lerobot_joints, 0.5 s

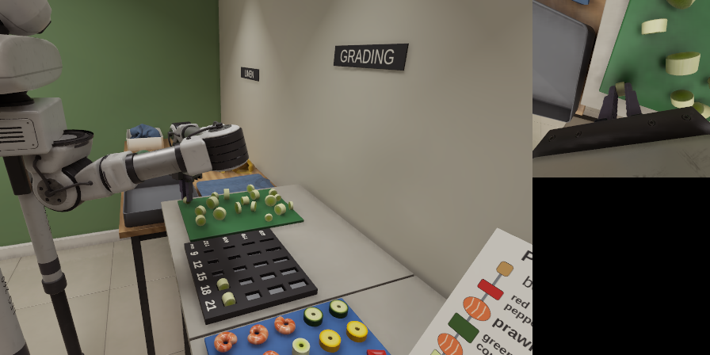R joints 24 104 -89 128 -79 82 67, 524 242 35, 0 -1 -100, 59 -81 1, 14. Torso joints 636. Base. Camera 408 -770 492, 35 87 -36, 93 -36 3
{"j1.pos": 24.4, "j2.pos": 103.8, "j3.pos": -89.3, "j4.pos": 128.5, "j5.pos": -78.8, "j6.pos": 82.4, "j7.pos": 67.1, "grip.pos": 13, "t1.pos": 635.6, "forward.pos": 0.0, "left.pos": 0.0, "turn_left.pos": 0.0}

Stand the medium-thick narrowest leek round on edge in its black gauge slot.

{"j1.pos": 30.9, "j2.pos": 105.9, "j3.pos": -83.9, "j4.pos": 131.0, "j5.pos": -74.2, "j6.pos": 84.5, "j7.pos": 66.6, "grip.pos": 10, "t1.pos": 635.6, "forward.pos": 0.0, "left.pos": -0.2, "turn_left.pos": 0.0}
